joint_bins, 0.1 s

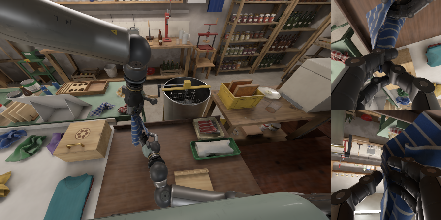R joints 8 13 -76 113 67 -32 -113, 479 57 205, 93 22 -29, -30 92 -25, 8, tips 0 -14 145, 23 12 146, 0 12 146, -23 12 146. L joints 133 10 -123 106 -70 29 151, 506 102 388, 10 23 -97, -91 42 1, 0, tips 0 3 143, 23 7 143, 0 -11 150, -23 5 143. Torso joints 851. Base. Camera 134 -9 778, 68 -8 -73, -11 -99 0

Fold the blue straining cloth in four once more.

128 128 128 128 128 128 128 0 128 129 128 128 127 128 128 127 128 128 127 128 128 128 128 128 128 128 128 0 128 128 128 128 128 128 128 128 128 128 128 128 128 128 128 128
